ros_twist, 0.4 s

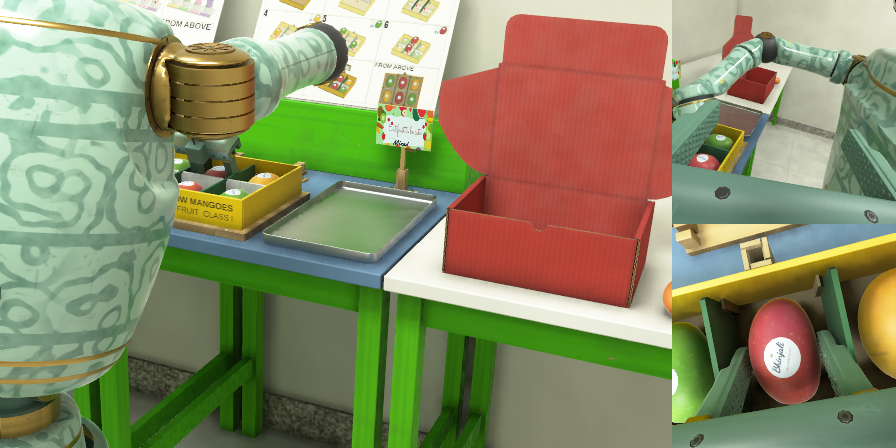R 611 -34 814, 44 -5 -90, -12 -99 -1, 59. L 346 195 1117, 2 -100 -7, -100 -2 0, 110. Base. Camera -939 -695 1334, 91 25 -34, 28 -96 4

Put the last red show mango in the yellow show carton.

right_twist: {linear: {x: 0.000, y: -0.001, z: 0.058}, angular: {x: 0.00, y: 0.00, z: 0.00}}
right_gripper: {position: 0.059}
left_twist: {linear: {x: 0.000, y: 0.000, z: 0.000}, angular: {x: 0.00, y: 0.00, z: 0.00}}
left_gripper: {position: 0.110}
cmd_vel: {linear: {x: 0.000, y: 0.000}, angular: {z: 0.000}}
